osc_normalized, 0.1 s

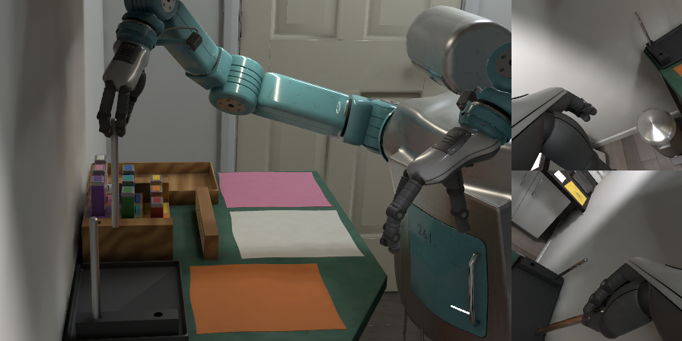R 670 -233 1080, 13 -11 -98, 65 76 0, 0, tips 15 37 124, 21 46 123, 3 55 126. L 418 221 1043, 0 0 -100, -100 0 0, 96, tips 15 12 123, 21 -106 124, 4 -106 125. Base. Camera 1034 893 1416, -45 -83 -32, -88 47 4

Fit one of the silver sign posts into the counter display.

[-0.003, -0.073, -0.001, 0.000, 0.000, 0.000, 1.00, 0.000, 0.000, 0.000, 0.000, 0.000, 0.000, 0.000, 0.000, 0.000, 0.000, 0.000, 0.000, 0.000, 0.000, 0.000, -1.00, 0.000, 0.000, 0.000, 0.000, 0.000, 0.000, 0.000, 0.000, 0.000, 0.000, 0.000, 0.000]
